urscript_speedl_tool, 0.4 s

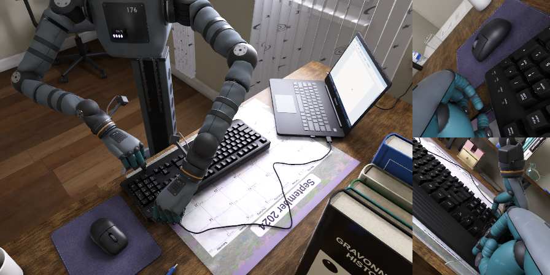R -191 694 589, 30 93 -21, 75 -36 -56, 0, tips 21 44 80, 17 48 125, 6 43 74, -10 40 66, -22 39 60. L -95 713 428, 0 99 -16, 74 11 66, 1, tips 18 -35 106, 18 -57 108, 7 -45 63, -10 -43 56, -22 -42 51. Camera 725, -1 70 72, 100 1 0

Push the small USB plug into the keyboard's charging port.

speedl(in_tool([0.000, 0.000, 0.000, 0.00, 0.00, 0.00]), a=5) # right
rq_move(255) # right
set_thumb([0.000, 0.000, 0.000]) # right
set_index([0.000, 0.000, 0.000]) # right
set_middle([0.000, 0.000, 0.000]) # right
set_ring([0.000, 0.000, 0.000]) # right
set_little([0.000, 0.000, 0.000]) # right
speedl(in_tool([0.004, -0.001, -0.001, 0.00, 0.00, 0.00]), a=5) # left
rq_move(255) # left
set_thumb([0.000, 0.000, 0.000]) # left
set_index([0.000, 0.000, 0.000]) # left
set_middle([0.000, 0.000, 0.000]) # left
set_ring([0.000, 0.000, 0.000]) # left
set_little([0.000, 0.000, 0.000]) # left
